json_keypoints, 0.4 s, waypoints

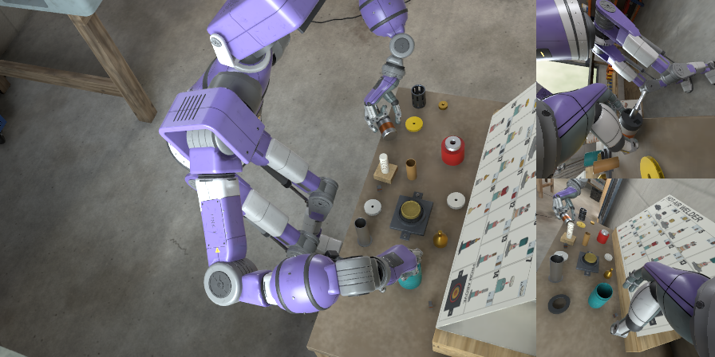R 472 -294 183, 0 0 -100, 50 87 1, 72, tips 15 3 124, 24 90 126, 7 90 126, -10 40 66. L 294 200 27, 38 -52 -77, 81 59 0, 34, tips 15 -13 124, 15 -80 125, 6 -43 74, -10 -41 66. Base. Camera 709 -817 1527, -38 42 -82, 91 35 -23
{"right": {"points": [471.0, -294.4, 303.3, 448.8, -333.7, 183.1, 494.3, -254.2, 183.6], "thumb": [15.0, 3.4, 124.4], "index": [23.6, 89.6, 125.6], "middle": [6.8, 90.3, 125.6], "ring": [-9.9, 40.2, 65.7]}, "left": {"points": [248.0, 262.1, 118.8, 315.5, 216.2, 26.7, 271.9, 184.2, 26.6], "thumb": [15.3, -12.5, 124.2], "index": [15.1, -80.0, 125.1], "middle": [6.0, -43.3, 74.0], "ring": [-10.3, -40.6, 65.6]}, "base": [0.0, 0.0, 0.000]}

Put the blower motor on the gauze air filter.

{"right": {"points": [470.9, -294.4, 303.5, 448.7, -333.8, 183.2, 494.4, -254.2, 183.8], "thumb": [15.0, 3.0, 124.4], "index": [23.6, 89.7, 125.6], "ring": [-10.0, 40.6, 65.5]}, "left": {"points": [248.2, 261.3, 116.5, 315.9, 215.0, 24.7, 272.0, 182.9, 24.7], "thumb": [15.2, -12.6, 124.2], "index": [15.1, -80.6, 125.1], "middle": [6.0, -43.3, 73.8], "ring": [-10.3, -40.6, 65.7]}, "base": [-0.1, 0.2, 0.000]}
